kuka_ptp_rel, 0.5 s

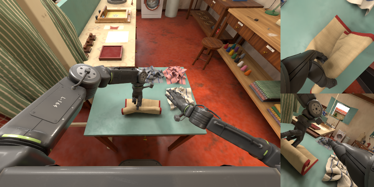R joints 6 58 -42 130 6 -46 70, 431 -167 897, 23 29 -93, 96 8 26, 24, tips 47 87 63, 22 120 81, 4 127 89, -14 121 82, -34 104 70. L joints 78 1 -121 52 117 -78 37, 438 12 846, -88 13 -46, -46 6 89, 53, tips 13 -7 104, 20 -72 105, 5 -72 105, -9 -36 47, -18 -35 43. Torso joints 779. Base. Head 0 54. Camera 126 -2 1439, 58 0 -82, 0 -100 0

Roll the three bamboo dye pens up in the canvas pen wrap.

R: PTP_REL {A1 0.17, A2 0.09, A3 -0.02, A4 0.18, A5 0.18, A6 -0.20, A7 0.00}
R: GRIP(24.0)
L: PTP_REL {A1 -0.77, A2 -0.67, A3 -0.03, A4 -1.88, A5 -0.03, A6 -0.23, A7 -0.94}
L: GRIP(37.7)
